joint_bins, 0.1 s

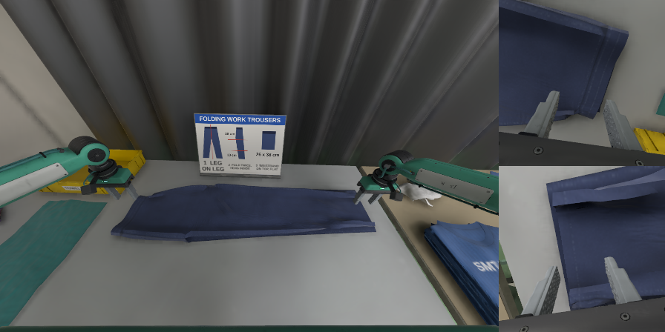R joints 84 71 -100 97 -91 73 -155, 551 -468 63, 0 5 -100, -1 100 5, 55. L joints 74 74 -79 106 85 -87 32, 523 454 132, 0 0 -100, -1 100 0, 54. Torso joints 632. Base. Head 0 42. Camera 138 0 630, 74 0 -67, 0 -100 0

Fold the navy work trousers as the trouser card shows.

126 128 128 126 128 126 130 127 128 128 128 128 128 128 128 125 128 128 128 128 128 128
